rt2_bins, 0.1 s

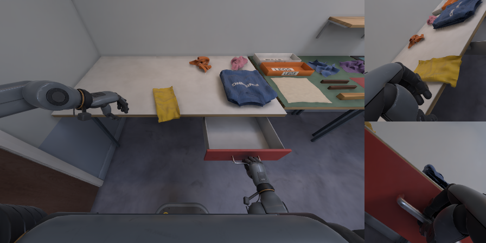R 361 -336 699, 62 -1 -78, 78 -1 62, 0, tips 16 48 120, 24 58 124, 6 56 123, -14 61 121. L 477 260 969, 10 -6 -99, -86 50 -11, 26, tips 17 -25 123, 25 -68 125, 6 -68 124, -14 -68 121. Base. Head 0 52. Camera 128 -1 1359, 62 0 -79, 0 -100 0

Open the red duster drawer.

0 128 128 128 128 128 128 255 128 128 128 128 128 128 128 128 128 128 128 128 128 128 128 128 128 128 185 128 128 128 128 128 128 128 128 128 128 128 128 128 128 128 128 128
